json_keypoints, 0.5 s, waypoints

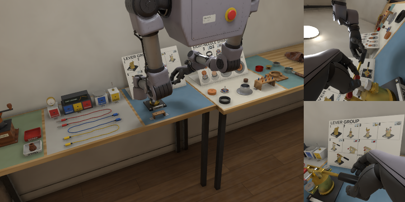R 505 -117 921, 1 64 -77, 100 -2 0, 34, tips 15 22 124, 23 71 125, 5 71 125, -11 40 66, -27 38 59. L 463 28 921, 66 -29 -69, -21 82 -54, 1, tips 16 -35 124, 21 -57 125, 5 -45 63, -12 -43 56, -28 -40 51. Base. Camera -828 550 1669, 80 -30 -51, -40 -91 -8
{"right": {"points": [503.7, -193.8, 1013.5, 478.3, -116.4, 921.3, 532.6, -117.5, 921.4], "thumb": [15.4, 21.9, 123.9], "index": [22.7, 71.2, 125.3], "middle": [5.0, 71.3, 124.9], "ring": [-11.3, 40.0, 66.0], "little": [-27.1, 37.8, 59.3]}, "left": {"points": [384.2, 62.3, 1004.1, 461.1, 36.5, 915.0, 465.6, 19.1, 926.5], "thumb": [15.8, -34.9, 124.1], "index": [21.3, -57.1, 124.9], "middle": [5.0, -45.3, 62.9], "ring": [-11.8, -43.3, 55.5], "little": [-27.7, -39.7, 50.8]}, "base": [0.0, 0.0, 0.000]}

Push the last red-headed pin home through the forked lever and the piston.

{"right": {"points": [503.7, -194.0, 1013.3, 478.2, -116.6, 921.1, 532.6, -117.7, 921.2], "thumb": [15.4, 22.0, 123.9], "index": [22.8, 71.2, 125.3], "middle": [5.0, 71.3, 124.8], "ring": [-11.3, 40.0, 66.1], "little": [-27.1, 37.8, 59.4]}, "left": {"points": [393.1, 62.3, 1003.5, 469.9, 35.8, 914.7, 474.2, 19.5, 925.5], "thumb": [18.8, -50.9, 118.1], "index": [20.4, -41.8, 118.4], "middle": [5.0, -45.4, 62.9], "ring": [-11.7, -42.8, 55.9], "little": [-27.4, -39.8, 50.7]}, "base": [0.0, 0.1, 0.000]}
